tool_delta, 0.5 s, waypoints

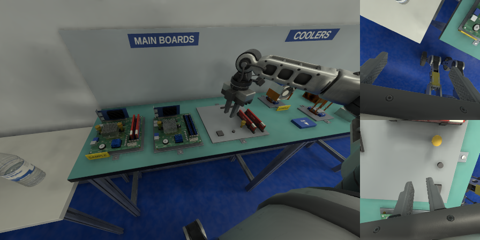R 215 328 406, 0 100 0, 46 0 -89, 23. L -447 174 120, 0 100 0, 92 0 39, 110. Base. Camera 408, 0 68 74, 100 0 0

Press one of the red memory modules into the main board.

R565522506500500407500 L500500500 B500500500
